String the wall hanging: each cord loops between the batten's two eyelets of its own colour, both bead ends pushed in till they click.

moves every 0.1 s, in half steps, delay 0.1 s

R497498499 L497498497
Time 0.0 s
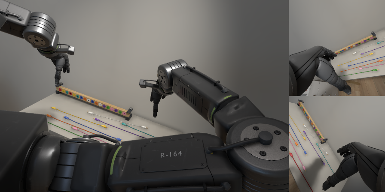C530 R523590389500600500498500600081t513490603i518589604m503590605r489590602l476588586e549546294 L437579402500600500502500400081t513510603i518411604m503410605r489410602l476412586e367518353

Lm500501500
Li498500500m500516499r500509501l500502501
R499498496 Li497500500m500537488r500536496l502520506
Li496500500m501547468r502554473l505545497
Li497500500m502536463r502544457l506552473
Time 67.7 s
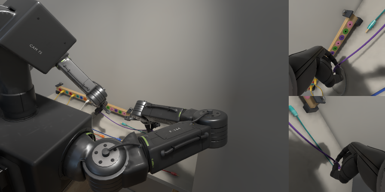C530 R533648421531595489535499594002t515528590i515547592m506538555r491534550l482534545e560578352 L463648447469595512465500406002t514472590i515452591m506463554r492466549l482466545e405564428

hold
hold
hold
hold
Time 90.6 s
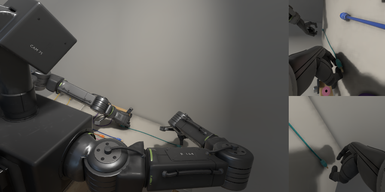C530 R572652414530595488537500593010t514523591i514556592m505537563r492534555l482533550e568587327 L498661444523579557407500537000t515468591i516452592m506463562r492466555l482467550e397600431

L494466489491488503500t500503500i500497500
L495462493491476503500t500508500i499492500e507482502
L496470495492466503500e511492500
L496478495492458503500
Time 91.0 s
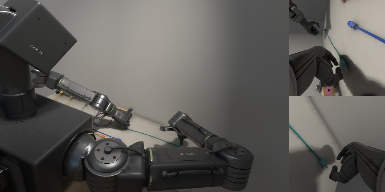C530 R572652414530595488537500593010t514523590i514556592m505537563r492534555l482533550e568587327 L497657442518582554405500531002t515471591i515449591m506463562r492466555l482467550e397597432

L495484498492456501500
L494488496492456501500
L494490496492456501500
L494492496492454501500
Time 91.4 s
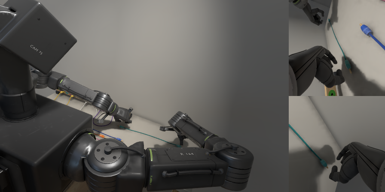C530 R572652414530595488537500593010t514523590i514556592m505537563r492534555l482533550e568587327 L496655441504585552400500507010t515476591i515444592m506463562r492466555l482467550e400598431

L494492496493454498500
L494494496493454498500
L494494494493456498500
L494496494493456498500e528506494
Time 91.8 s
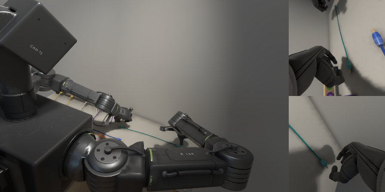C530 R572652414530595488537500593010t514523590i514556592m505537563r492534555l482533550e568587327 L495654440491588547402500480010t515476591i515444592m506463562r492466555l482467550e404600431

L494494494493456498500e532494495
L494496496495456498500e537482496
L494496496494456496500e541470496
L494496496494456496500e537470496
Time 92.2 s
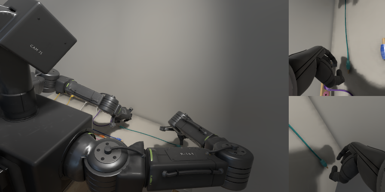C530 R572652414530595488537500593010t514523590i514556592m505537563r492534555l482533550e568587327 L494653439481590539410500455010t515476591i515444592m506463562r492466555l482467550e409600430

L494494496494456496500e540462494
L494494494494456496500e540452492
L492494494494454496500e547436490
L492494494494454494500e550430485
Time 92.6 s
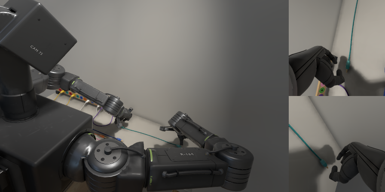C530 R572652414530595488537500593010t514523590i514556592m505537563r492534555l482533550e568587327 L493653438474592530425500434010t515476591i515444592m506463562r492466555l482467550e415594429

R497498499 L494494496495456493500e546432481
L494494496495458493500e546444480
L492494496496460495500e541454479
L492494496499466496500e534466482
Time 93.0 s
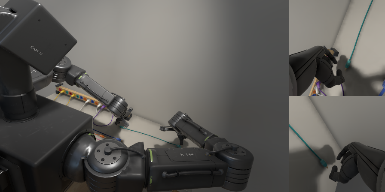C530 R572652414530595488537500593010t514523590i514556592m505537563r492534555l482533550e568587327 L493652437471594520444500417010t515476591i515444592m506463562r492466555l482467550e423583426

L495496498499474496500e526474484
L497496497499484498500
L497498499499492498500
hold
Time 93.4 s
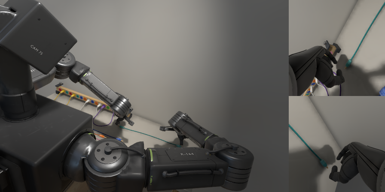C530 R572652414530595488537500593010t514523590i514556592m505537563r492534555l482533550e568587327 L492652437470594513459500409010t515476591i515444592m506463562r492466555l482467550e427577424

hold
hold
R490516501500502500500 L509516501500494500500
R484532502500504500500 L518534504500490500500
R482546502 L522548507500488500500
